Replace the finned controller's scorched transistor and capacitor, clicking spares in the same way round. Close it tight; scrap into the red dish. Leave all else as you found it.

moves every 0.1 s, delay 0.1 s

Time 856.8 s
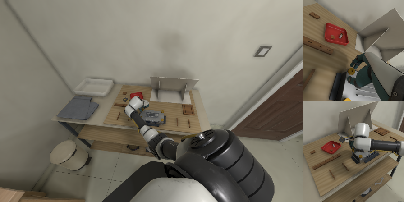C546 R479669391501600500527500596032t515523625i524570625m506570625r490542560l478540555e510625295 E461545

R500499499500446501500r500500502l500500502
R500498499500447501500r500500502
R500498499500447501500r500500502
R500498500500448501500r500500502l501500501
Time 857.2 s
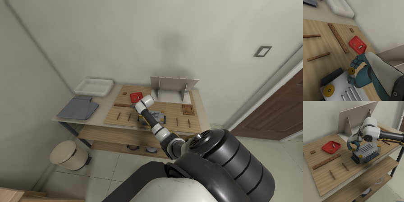C546 R479669391501600500455500589031t515524624i524570626m506570625r490541563l478539558e524626297 E461545

R499498500499449501500
R499498500499449501500
R499497500499451501500r500499501
R500497499499456501500
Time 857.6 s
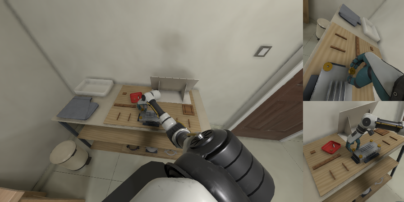C546 R479669391501600501408501538031t515524624i524570626m506570625r490541565l479539559e530619309 E461545

R499497499499460500500
R500497499500469500500
R499496498500483501500
hold
